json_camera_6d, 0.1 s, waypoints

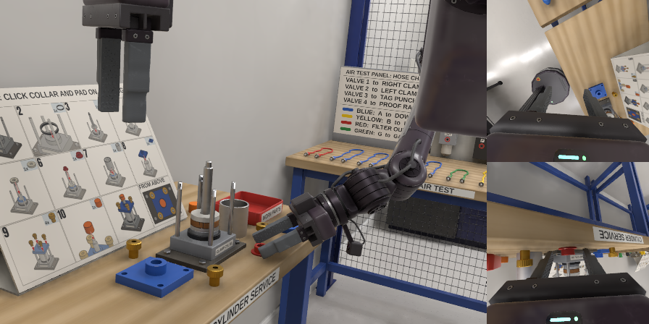R 35 145 940, -89 45 -2, 13 22 -97, 58. L -121 -57 521, -8 97 21, -54 -22 81, 62. Base. Camera 358, 8 -97 -21
{"right": {"position": [0.035, 0.145, 0.940], "rotation": [0.427, 0.867, 0.256, 0.132, 0.220, -0.966], "gripper": 0.058}, "left": {"position": [-0.121, -0.057, 0.521], "rotation": [-0.840, 0.052, -0.540, -0.537, -0.221, 0.814], "gripper": 0.062}, "base": [0.000, 0.000, 0.000]}

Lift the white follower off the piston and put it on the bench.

{"right": {"position": [0.035, 0.144, 0.940], "rotation": [0.427, 0.867, 0.256, 0.132, 0.221, -0.966], "gripper": 0.058}, "left": {"position": [-0.121, -0.057, 0.521], "rotation": [-0.840, 0.053, -0.540, -0.538, -0.219, 0.814], "gripper": 0.062}, "base": [0.000, 0.000, 0.000]}
